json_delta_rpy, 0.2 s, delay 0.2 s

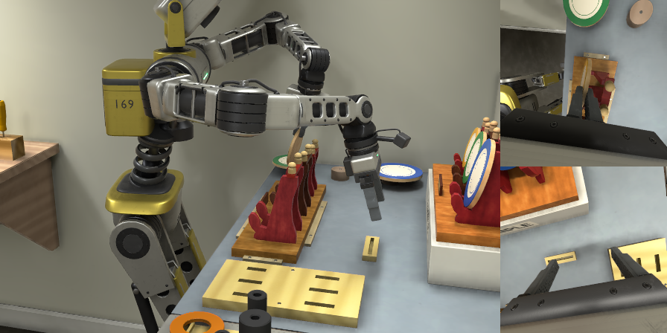R 504 -281 153, 28 -5 -96, -20 -98 0, 98. L 351 164 192, -18 14 -97, 93 -30 -22, 7. Base. Camera 296 -1525 640, -5 95 -31, 100 5 0

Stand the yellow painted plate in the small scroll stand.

{"left": {"position": {"x": 2.8, "y": -3.4, "z": -7.9}, "rotation": {"roll": -1.1, "pitch": -0.5, "yaw": 1.7}, "grip": 0.00}}
